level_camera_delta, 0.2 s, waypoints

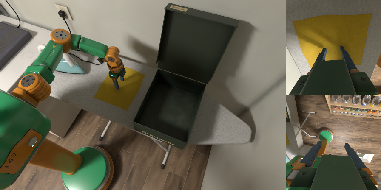R -262 444 -139, 0 100 0, -40 0 -92, 80. L -143 816 513, -1 100 1, -39 0 -92, 47. Camera 1722, -2 88 47, 100 2 0

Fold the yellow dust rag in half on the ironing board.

R500500500500500500500 L499504500499499499500
